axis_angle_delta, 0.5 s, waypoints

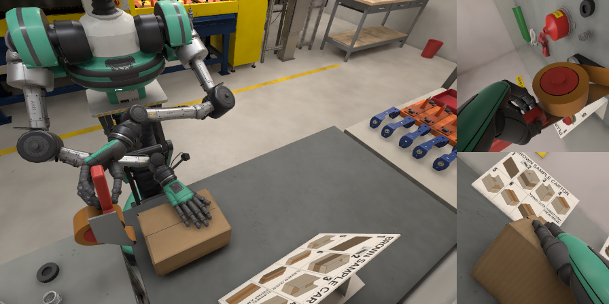R 477 77 46, 44 12 -89, 86 23 46, 30, tips 56 104 74, 27 144 95, 4 154 101, -18 146 96, -40 123 85. L 510 -133 312, 94 -4 -34, 6 100 5, 16, tips 16 -37 124, 22 -69 125, 5 -67 125, -12 -64 121, -28 -66 109. Base. Camera 900 -62 796, -61 37 -70, 46 88 7

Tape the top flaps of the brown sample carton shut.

right position: 0.0 -0.4 -1.3; rotation: -0.95 0.29 -0.13 1.6; gripper: 3.0; thumb: 0.2 -0.2 0.2; index: 0.0 -0.3 0.1; middle: 0.0 -0.1 0.1; ring: 0.1 -0.1 0.1; little: 0.1 -0.1 0.1
left position: 0.1 0.6 -7.1; rotation: -0.89 -0.09 -0.45 0.3; gripper: 0.2; thumb: 0.2 -2.6 -1.1; index: -0.1 1.4 -0.4; middle: 0.0 1.0 -0.3; ring: 0.0 0.4 -0.1; little: 0.0 0.0 0.0
base: 0.0 0.0 -0.1
